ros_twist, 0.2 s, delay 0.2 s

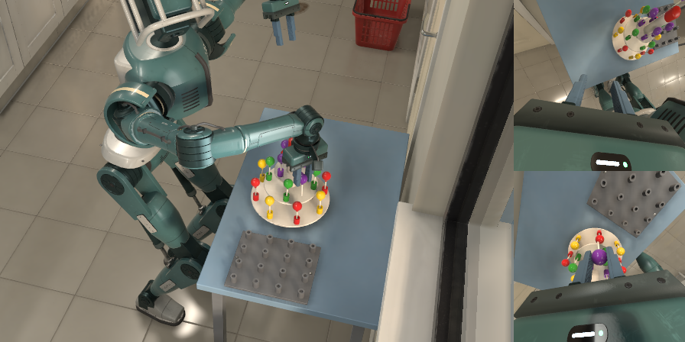R 494 -148 224, 0 0 -100, -62 -78 0, 25. L 295 259 353, 31 -29 -91, -42 -90 15, 44. Base. Camera 821 -1385 1577, -24 65 -72, 93 36 2

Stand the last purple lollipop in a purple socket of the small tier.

right_twist: {linear: {x: -0.045, y: 0.118, z: 0.030}, angular: {x: 0.00, y: 0.00, z: 0.00}}
right_gripper: {position: 0.001}
left_twist: {linear: {x: 0.000, y: 0.000, z: 0.000}, angular: {x: 0.00, y: 0.00, z: 0.00}}
left_gripper: {position: 0.044}
cmd_vel: {linear: {x: 0.000, y: 0.000}, angular: {z: 0.00}}
